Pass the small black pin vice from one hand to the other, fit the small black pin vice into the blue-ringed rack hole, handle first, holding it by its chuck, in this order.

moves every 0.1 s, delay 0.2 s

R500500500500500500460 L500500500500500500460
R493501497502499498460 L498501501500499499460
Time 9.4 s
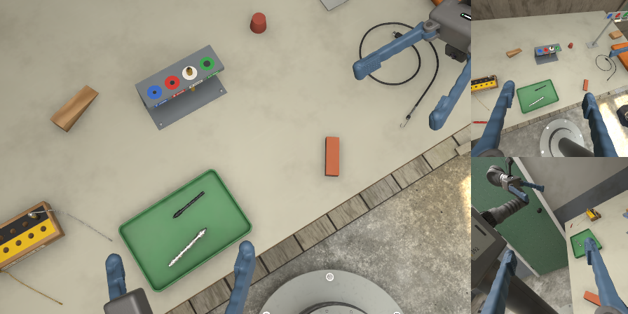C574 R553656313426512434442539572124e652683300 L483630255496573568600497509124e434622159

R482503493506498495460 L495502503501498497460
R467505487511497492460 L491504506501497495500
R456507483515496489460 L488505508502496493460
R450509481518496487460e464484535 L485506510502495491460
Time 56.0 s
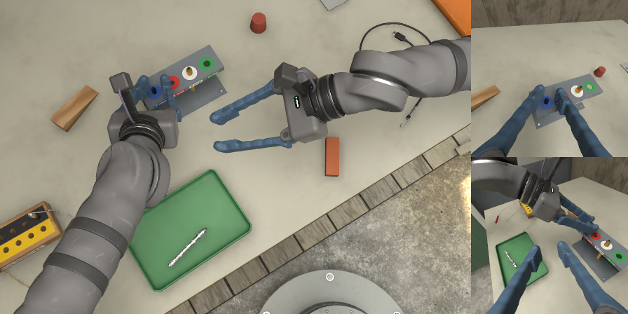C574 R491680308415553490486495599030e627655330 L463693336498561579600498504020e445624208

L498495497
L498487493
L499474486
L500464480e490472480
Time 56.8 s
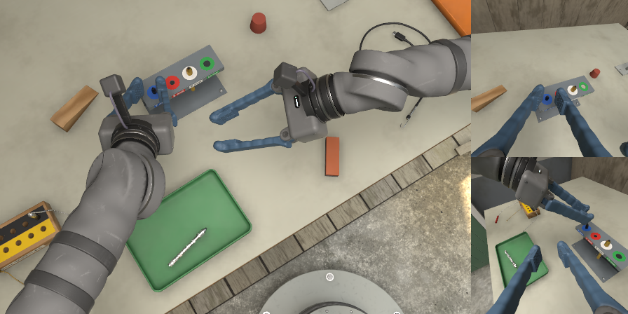C574 R491680308415553490486496599030e628655330 L462681328498561579600498505021e440614200

L500485488
hold
hold
hold
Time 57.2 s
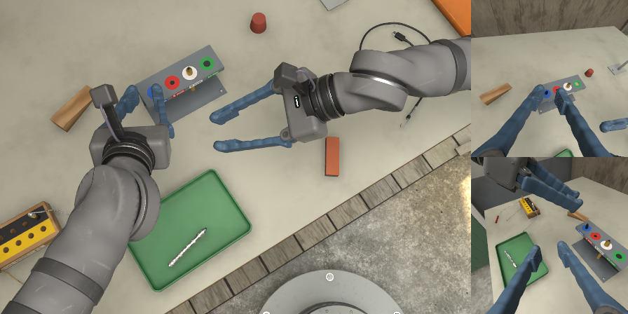C574 R491680308415552490486496599030e628655330 L462674322498561579600498505021e439610194

hold
hold
hold
hold
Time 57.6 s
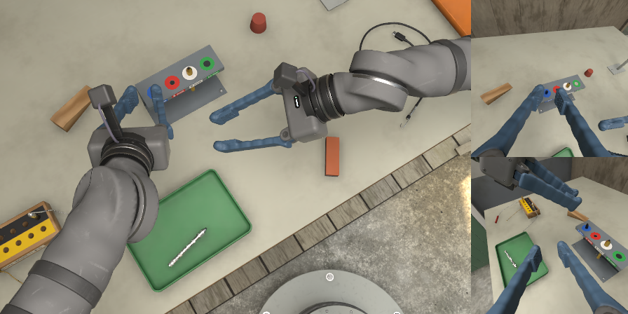C574 R491680308415553490486496599030e628655330 L462674322498561579600497504021e439610194

hold
hold
hold
hold
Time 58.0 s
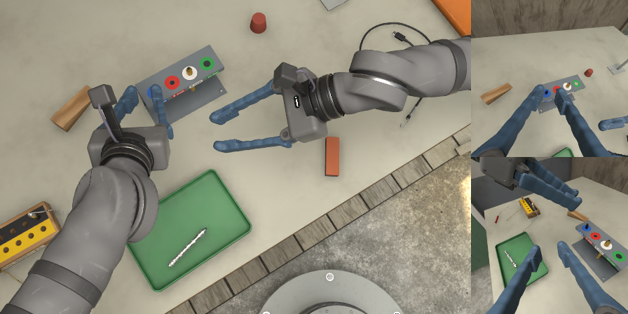C574 R491680308415553490486496599030e628655330 L462674322498561579600497504021e439610194

done
